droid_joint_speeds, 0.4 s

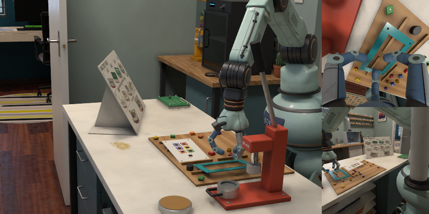R joints -38 45 84 -7 46 132, 438 361 68, 0 -1 -100, 1 -100 1, 39, tips 0 -27 133, 24 14 132, -24 14 132. Torso joints 285. Base. Camera 1094 1587 590, -32 -91 -26, -95 32 2

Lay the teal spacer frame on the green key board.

[0.00, 0.02, -0.01, 0.00, -0.01, 0.01, 0.72, 0.000, 0.000, 0.000, 0.000, 0.000, 0.000, 0.000, 0.000, 0.000, 0.000, 0.000, 0.000, 0.000]
